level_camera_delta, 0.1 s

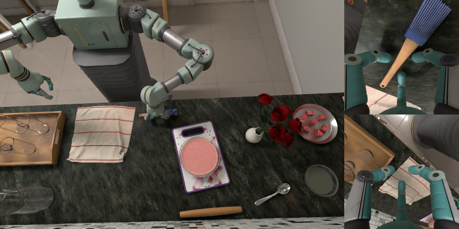R -622 790 419, 0 100 0, 98 0 20, 34, tips 0 -25 147, 21 12 146, -22 13 147. L -117 983 374, 0 100 0, 90 0 -44, 45, tips 0 31 133, 27 -15 133, -27 -15 133. Base. Camera 1899, -4 93 36, 100 4 0

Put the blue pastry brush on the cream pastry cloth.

R500500500500500500499t500500500i500500500m500500500 L500505499500500500501t500501500i500500499m500500500 B500500500
